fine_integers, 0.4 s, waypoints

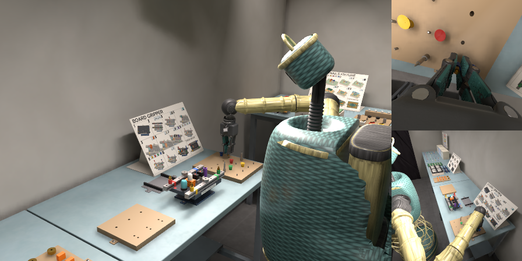R 614 -487 47, 0 0 -100, 100 -4 0, 11. Base. Camera -265 1153 783, 52 -79 -32, -83 -55 0
61386,-48735,4744,-22673,-21704,-32,1080,0,0,0

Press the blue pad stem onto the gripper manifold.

61117,-34502,9977,-22661,-21716,1,0,-7,11,-3
